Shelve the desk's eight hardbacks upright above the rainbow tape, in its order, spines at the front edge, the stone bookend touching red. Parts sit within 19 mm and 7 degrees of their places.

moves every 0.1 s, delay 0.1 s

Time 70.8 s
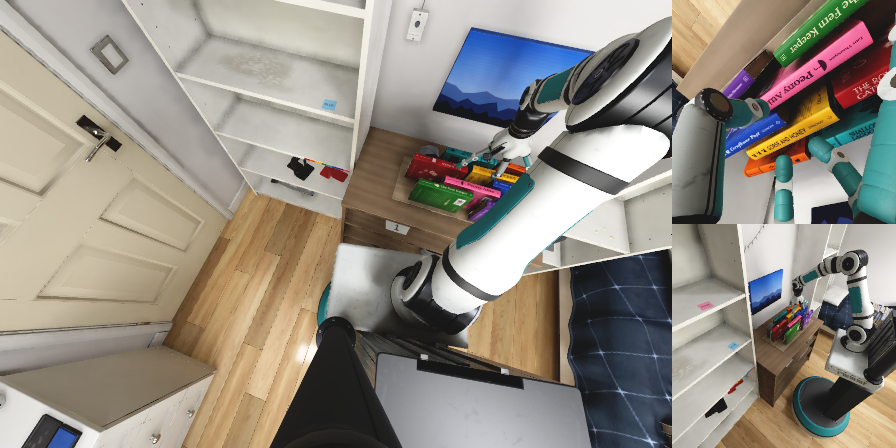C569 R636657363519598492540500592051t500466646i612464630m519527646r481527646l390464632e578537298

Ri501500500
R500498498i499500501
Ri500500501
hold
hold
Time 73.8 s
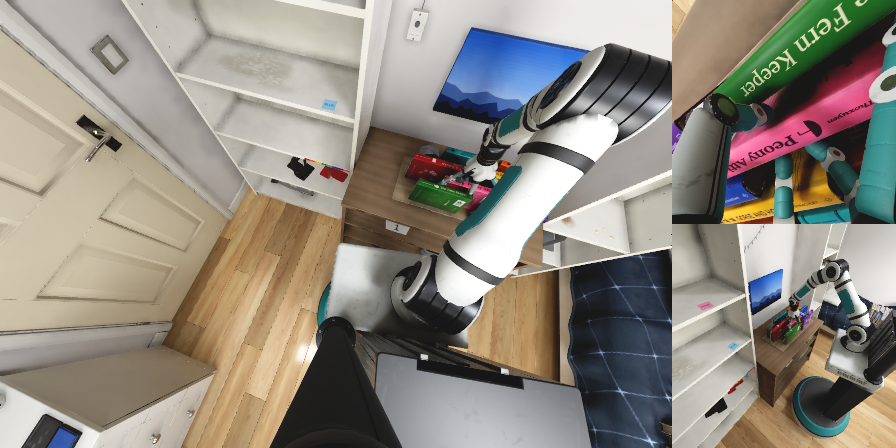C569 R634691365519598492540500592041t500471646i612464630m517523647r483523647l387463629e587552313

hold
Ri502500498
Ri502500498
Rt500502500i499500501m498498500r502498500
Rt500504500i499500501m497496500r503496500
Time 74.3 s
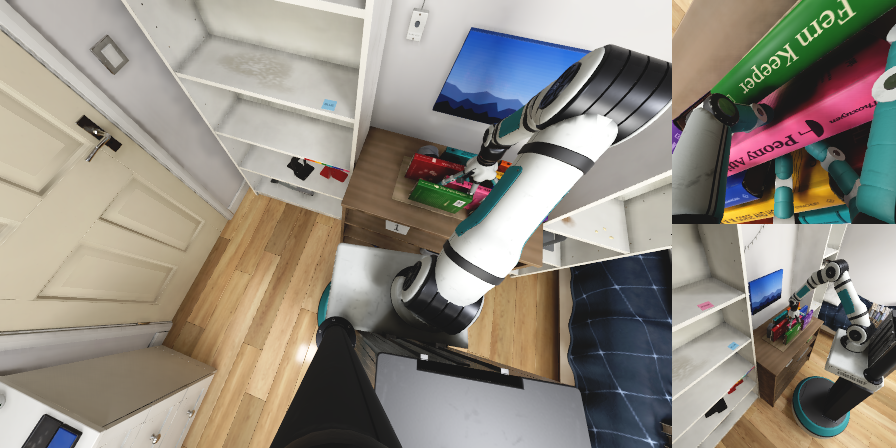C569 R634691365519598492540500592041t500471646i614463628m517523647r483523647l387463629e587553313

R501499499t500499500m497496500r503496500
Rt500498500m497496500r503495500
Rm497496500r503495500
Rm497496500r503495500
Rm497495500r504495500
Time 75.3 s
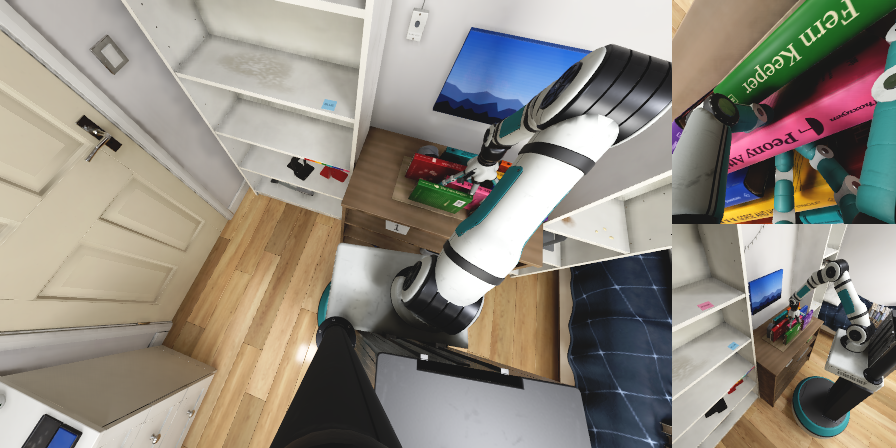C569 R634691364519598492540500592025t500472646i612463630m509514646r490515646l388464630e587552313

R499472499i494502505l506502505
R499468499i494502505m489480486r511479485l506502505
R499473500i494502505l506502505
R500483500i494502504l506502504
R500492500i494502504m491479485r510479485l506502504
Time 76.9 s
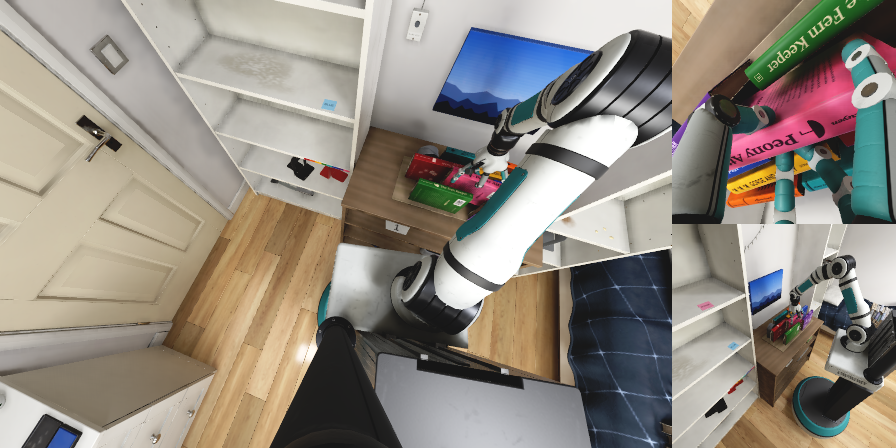C569 R634678365519598492540500592023t500474646i581471648m508514645r491514646l421472649e583546307

Ri485513504l515512503
Ri486515503r511477484l514515503
Rt500525484i486516502m492476484l514517502
hold
hold
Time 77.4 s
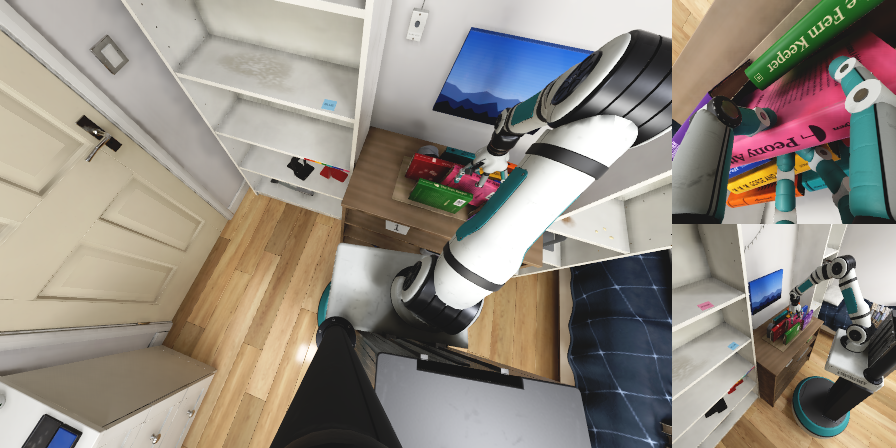C569 R634678365519598492540500592025t500476645i570477652m507517646r491516647l427475651e583546307

R498485499
R496471500502501500500
R490458502504502501500
R483451502506503502500
R476448504508504503500
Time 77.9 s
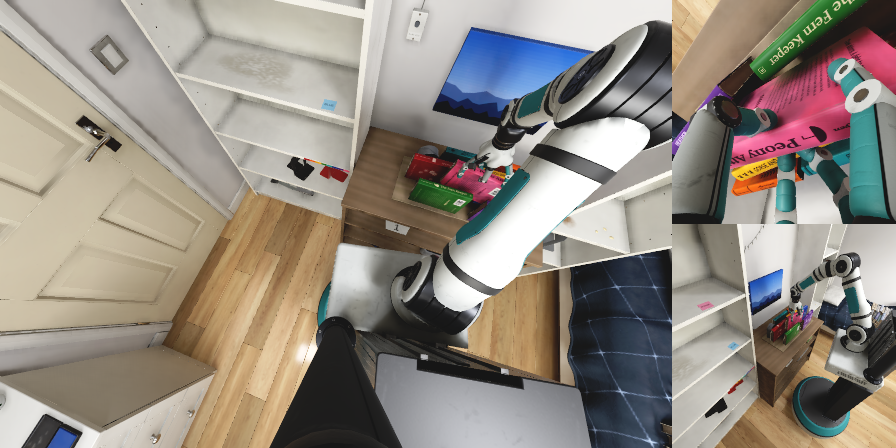C569 R632668365518598494541498591025t500476644i569477652m508517646r491517647l427476651e579541302

R469452504509505503500
R463458506510504503500
R457464506511503504500
R452474507512503504500
R448483507512503504500
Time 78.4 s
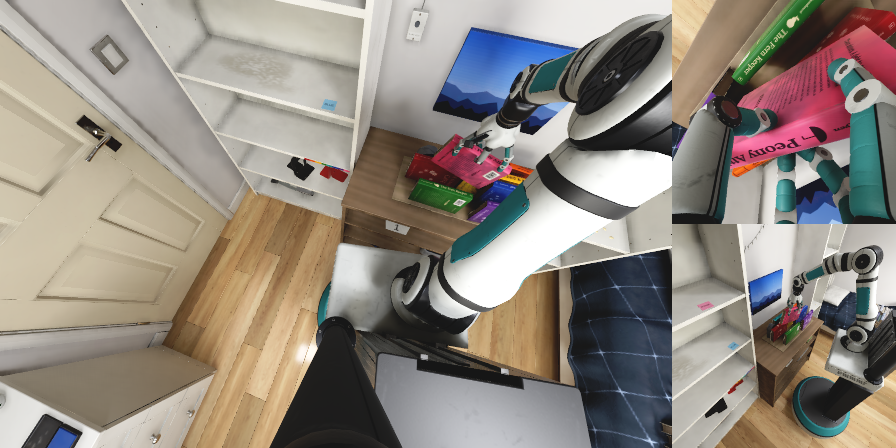C569 R615645369513599510548484586025t500477644i569477652m508517646r491517647l427476651e566529285

R446492506511502505500
R445497505511501505500
R445502503510501505500
R445505500510501506500
R445508497510502507500
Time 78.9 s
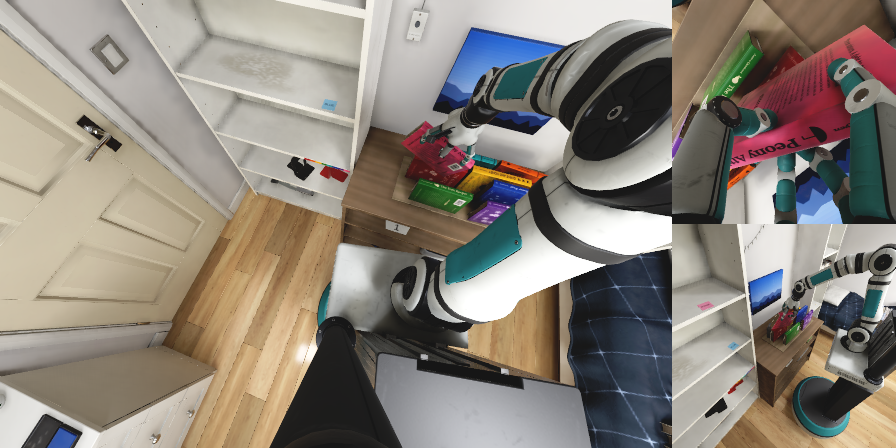C569 R586641373507595529553471580025t500477644i569477652m508517646r491517647l427476651e557525273

R446510495510502507500
R447513495509503507500
R448516495509504508500
R449520497509505508500
R450524499508506508500
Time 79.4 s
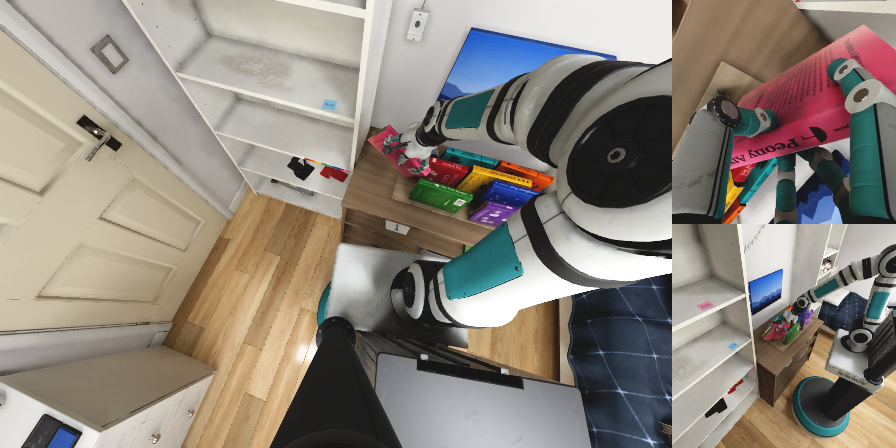C569 R557648372498589545561465572025t500477644i569477652m507517646r491517647l427476651e553524268

R452527502508507508500
R453527505509508509500
R456525506509509509500
R459523506510509510500
R465522506511510510500
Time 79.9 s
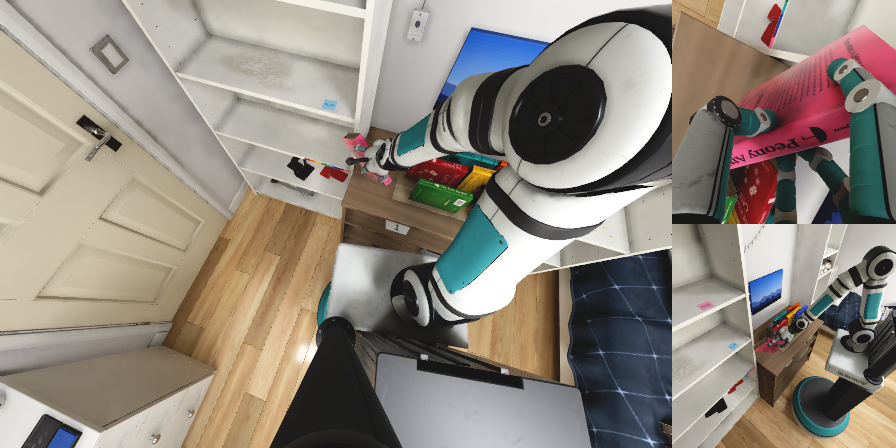C569 R532663374493581558575466557025t500477644i569477652m507517646r491517647l427475651e547527282

R470521506512511510500
R474520506512511509500
R476521504513511509500
R476521502513512509500
R476521500513512510500
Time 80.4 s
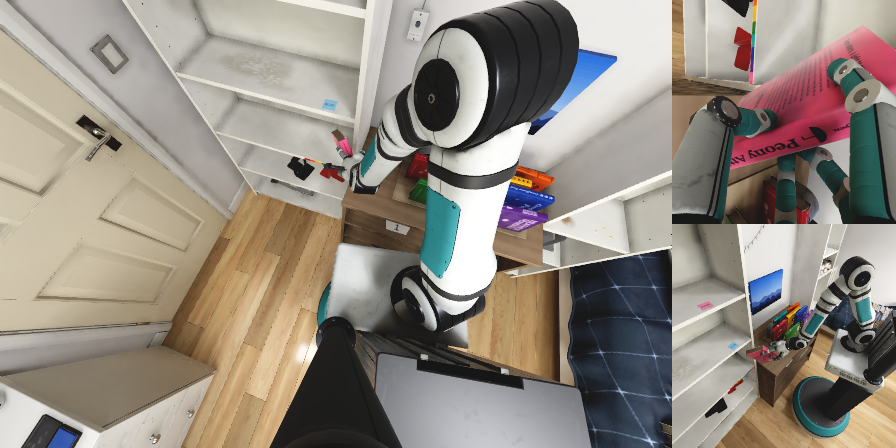C569 R516675378495567574589470534025t500477644i569477652m507517646r491517647l427476651e533537301

R477521498513511510500
R479521497513511510500
R480521496513511511500
R482521496513510511500
R486522495513510510500
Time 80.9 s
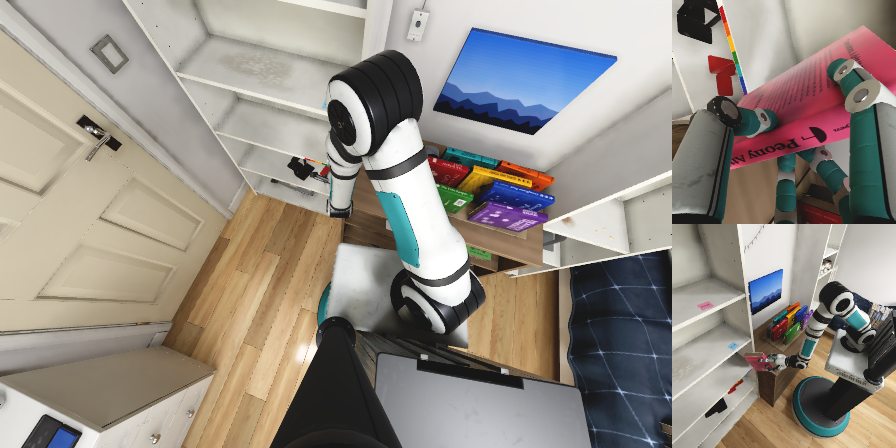C569 R504687378502548587598483507025t500477644i568477652m507517646r491517647l427476651e512555312

R490522494513510509500
R495517493510507507500
R498511494506505504500
R500504497504502502500
hold
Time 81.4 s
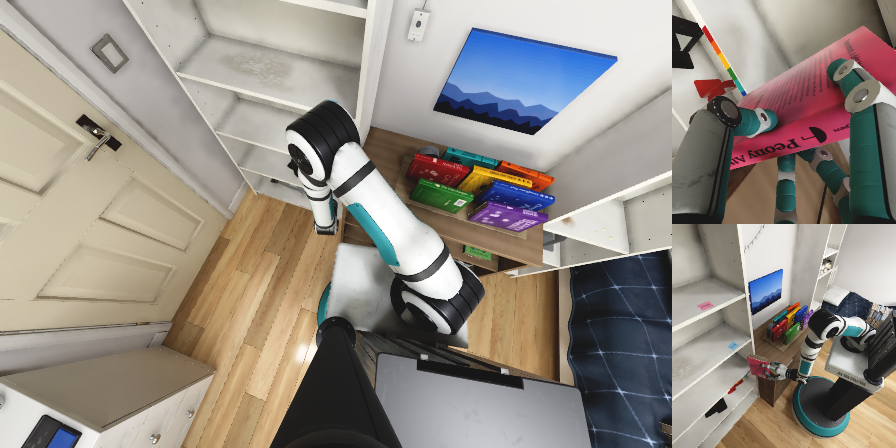C569 R500697376510533594600497490025t500477644i568477652m507518646r491517647l427476651e496574314

hold
hold
hold
R502498499
hold
hold
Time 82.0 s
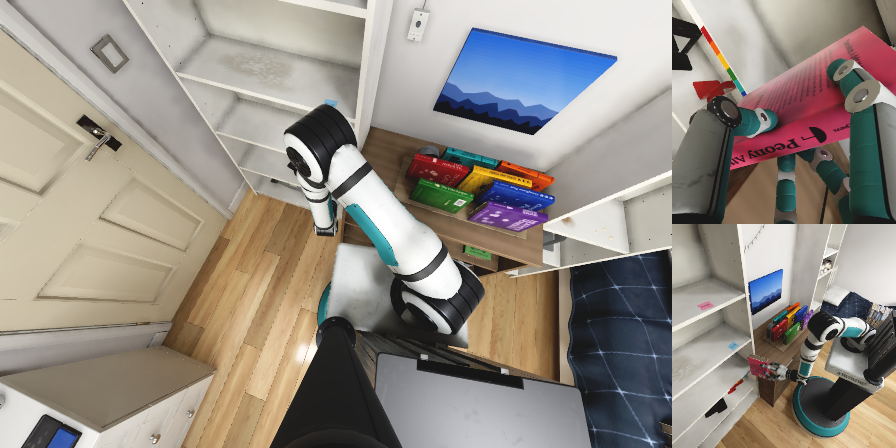C569 R499697376510532594600498490025t500477644i568477652m507518646r491517647l427476651e496575315

hold
R504501507502504500500
R508505517503507499500
R512509527503510499500
R515511532502511499500
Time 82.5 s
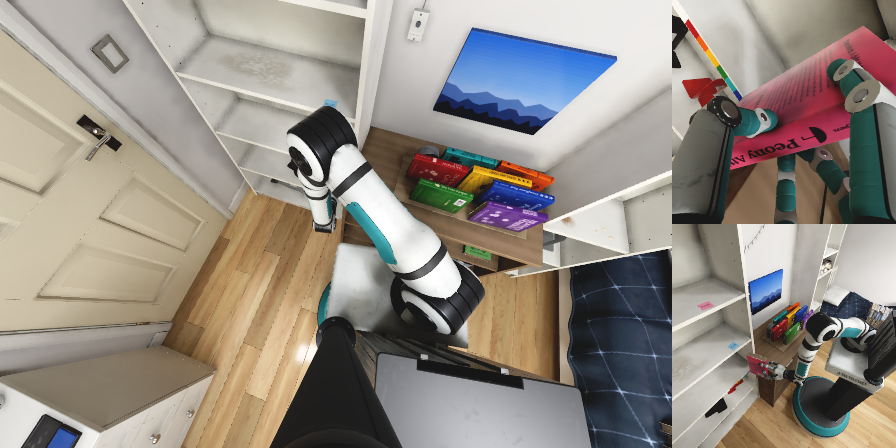C569 R502699381516530594599497484025t500477644i568477652m507518646r491517647l427476651e496577317

R515510534502511499500
R515509532503510499500
R512507527503508499500
R510505521503506499500
R509502519503504499500
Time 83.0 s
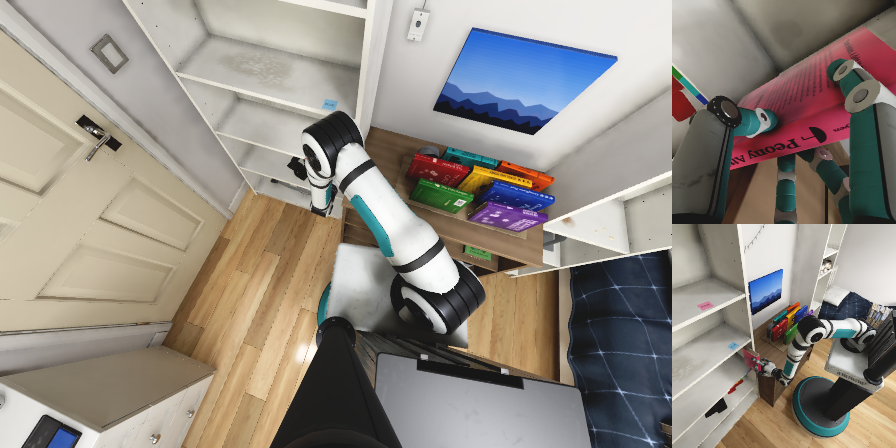C569 R509705398534528590594496466025t500477644i568477652m507518646r491517647l427476651e501587325

R509502518503503500500
R507502515502502500500
R505503510502501499500
R503503505
R501503501
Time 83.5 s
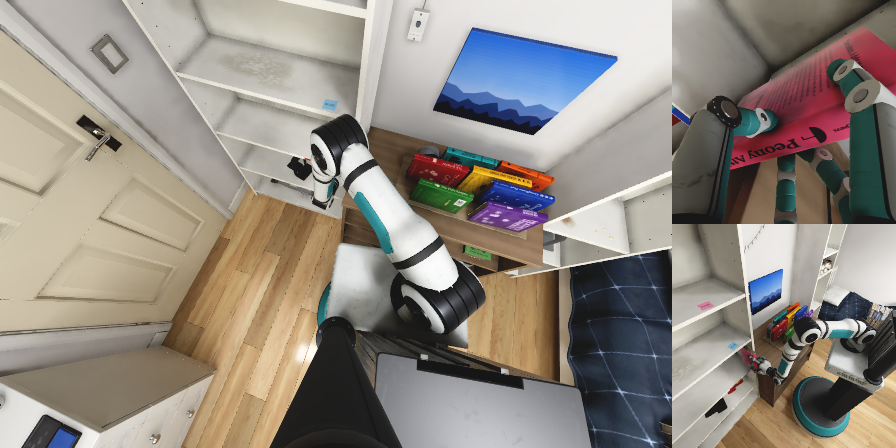C569 R513708406538525589592496462025t500477644i568477652m507518646r491517647l427476651e504593329

R501501499501500500500
hold
R501500499
hold
R501501499499500500500t500518489i494509501m494480488r510481488l509510502
R501501498t500506497i497503501m498493497r503493497l503504501
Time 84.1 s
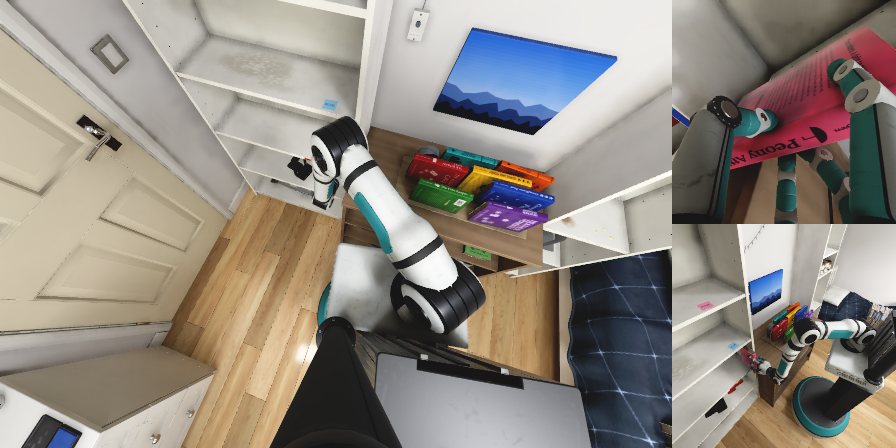C569 R513708407538524589592496462025t500477644i568477652m507518646r491517647l427476651e504594330

R501500497t500499500i499500500m499500500r499500500l499500500
R500500497m499500500r499500500l499500500
Rt500499500i499501500m500500499
Rr499500499l500501500
R500499497t500496500i506499499m504502499r496502499l487496496
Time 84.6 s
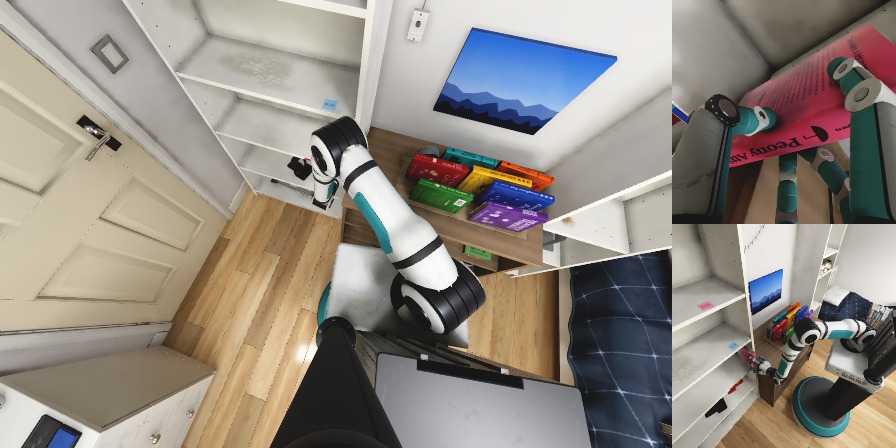C569 R513709407538525589592496462029t500475645i569476651m508520647r491519648l427475651e504594329

R499499492501499501500t500490501i522495493m510507499r491507499l486496495
R497499487502498501500t500489502i533491486m511508500r491508500l479493491
R494499479503497500500t500493501i527492487m507506500l475492486
R490501475504496500500t500498501i518494490m503502501l482494489
R486506485504495500500t500501500i514495490l485495489
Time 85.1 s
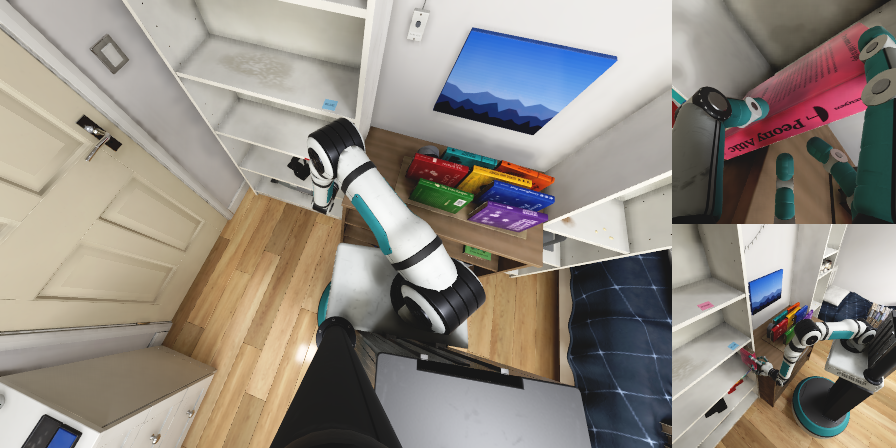C569 R511709401535523591593497464051t500464646i597468641m518527646r482526647l404469642e501594328

R484512500504495500500t500502500i510497492l491497492
R485514510503496501500t500502500i506498494l493498494
R489511513502497501500t500502501i503499497
R496505514i503499497
R503501515501499500500t500501500i502499498
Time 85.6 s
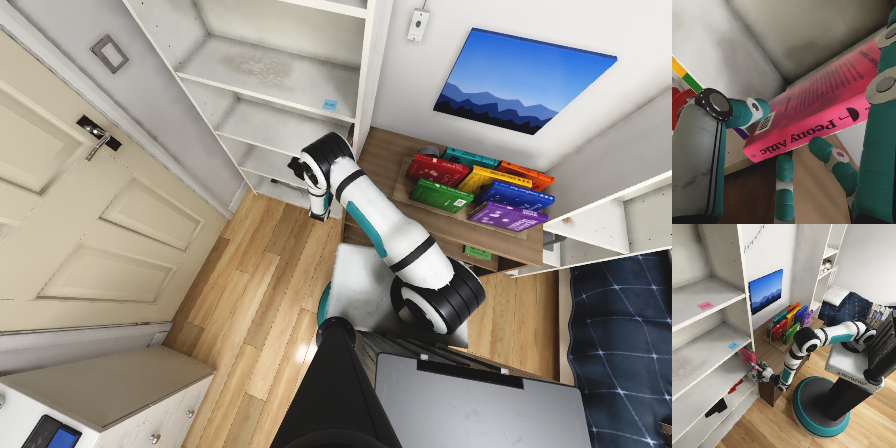C569 R503714402528518594596500471051t500466647i610464632m519527647r481527647l388463630e498603327

R507499516i504499496
R507499516
R508498517
R507498517m501502501
R506498515m502503501
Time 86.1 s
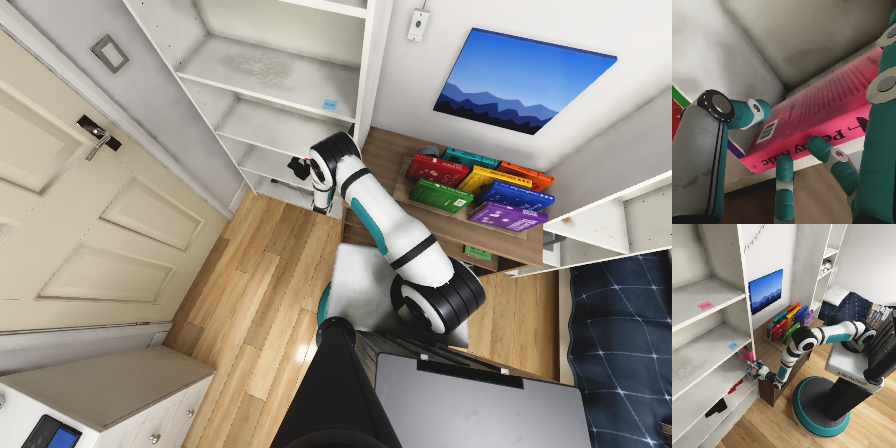C569 R505715410528517595596500472049t500467647i610464631m518525646r481527647l387463629e502605331

R505499512
R504499507m503504501
hold
R501498500
Rm503503501
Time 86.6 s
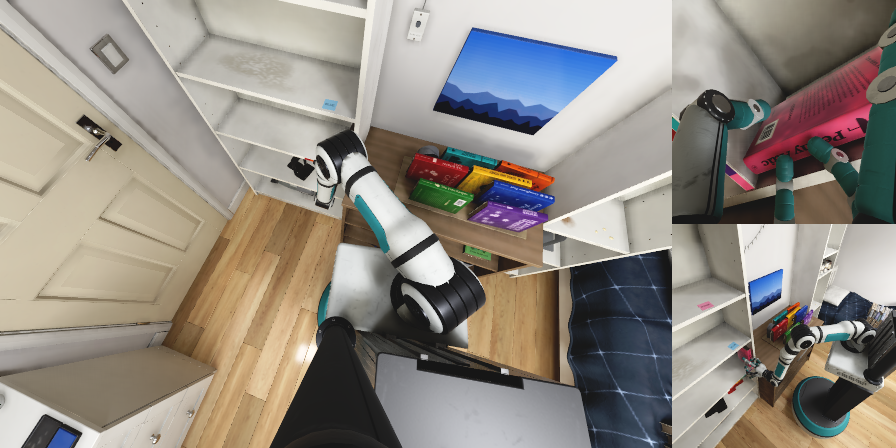C569 R507715416528517595596500472050t500467647i611464631m519526646r481527647l387463629e505606332

hold
hold
R499497492m502502501
R496495482499501502500
R498487471498502505500m500500501
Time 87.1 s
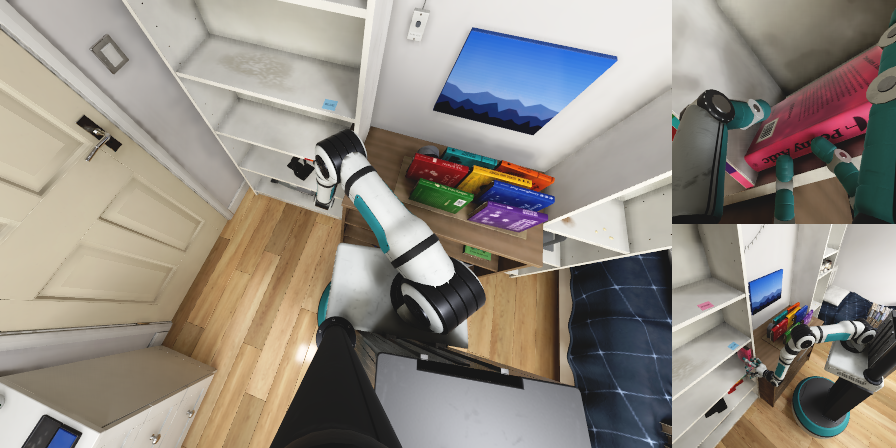C569 R507714413528517595596500472052t500467647i611464631m521529647r481527647l387463629e505605332

R503475463497504508500m498498500
R512468460496506510500
R521467461495508512500
R530470465494509513500m499499499
R536473469493510514500
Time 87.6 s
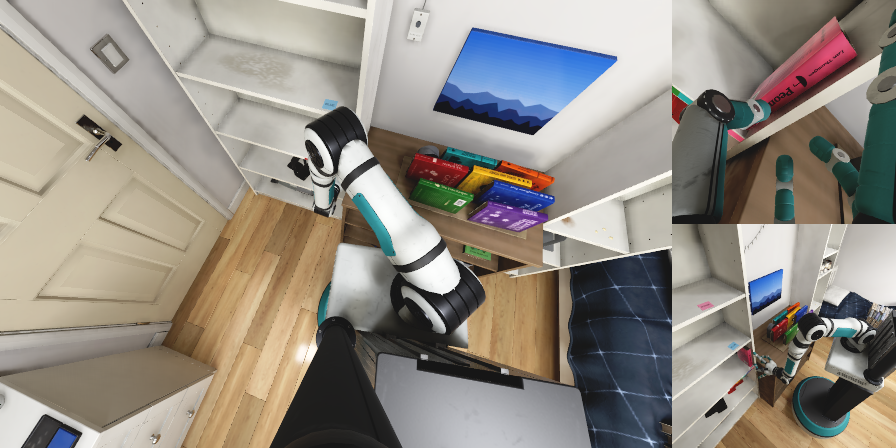C569 R512701395532530590592514463051t500467647i611464631m520527647r481527647l387463629e502585325

R541477474492510514500
R544479478492510514500
R546480482492511514500
R546481484491510514500
R546481486491510514500
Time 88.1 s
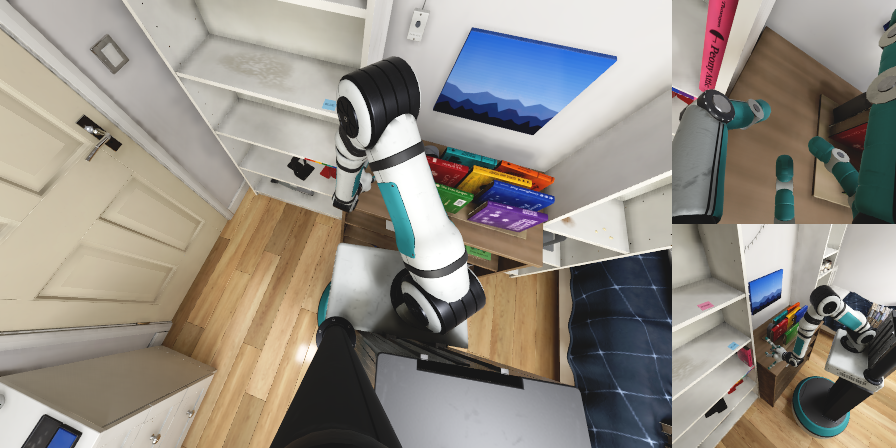C569 R534691382537551578577530444050t500467647i611464631m519527646r481527647l387463629e517560320

R547481486491510513500
R548482486491510513500
R549483486492510514500
R550485485492510514500
R550486484492509513500
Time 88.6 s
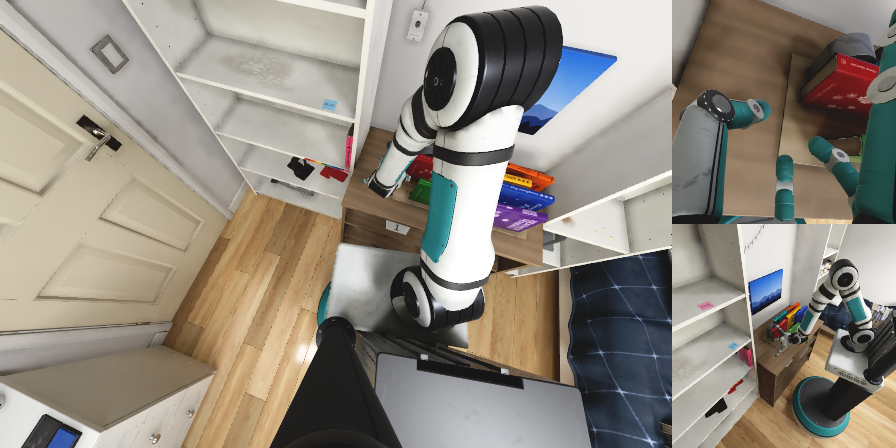C569 R559682375533572561557537426050t500467647i611464631m519527646r481527647l387463629e541541309

R551488483492509513500
R551489482492510513500
R552492482493510513500
R552495482493510512500
R553497481493510511500
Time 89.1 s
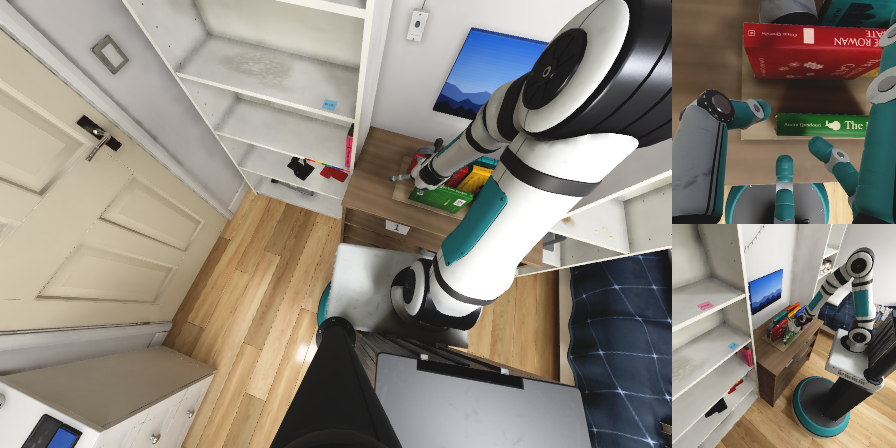C569 R586677366523586545534537413050t500467647i611464631m519527646r481527647l387463629e560532295

R552498481493510511500
R552500481493510510500
R553501481493510510500
R553501481492510510500
R553500481492510510500
